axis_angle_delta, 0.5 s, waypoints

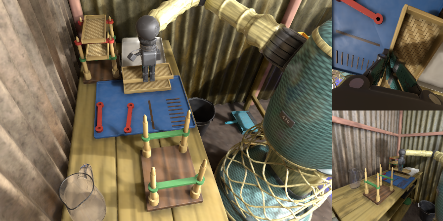R 544 -448 116, 1 0 -100, -18 -98 0, 6. Camera 792 303 766, -28 -61 -74, -93 38 4

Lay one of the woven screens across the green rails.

position: 0.8 13.4 13.2; rotation: 0.00 0.01 1.00 34.7; gripper: 0.0
